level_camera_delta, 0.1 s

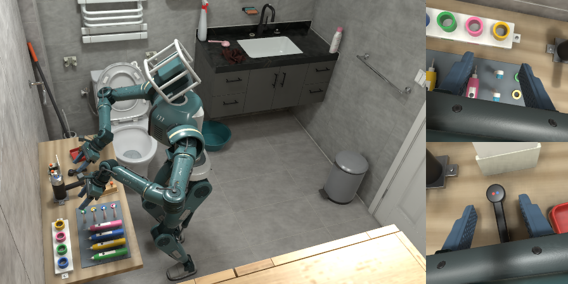R -542 1443 1429, -64 68 -36, -49 0 87, 56. L -430 1324 1108, -57 80 -19, -28 2 96, 60. Base. Camera 1492, 6 65 76, 100 -9 0

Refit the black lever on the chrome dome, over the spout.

R486514493500500500500 L500500500 B500500500
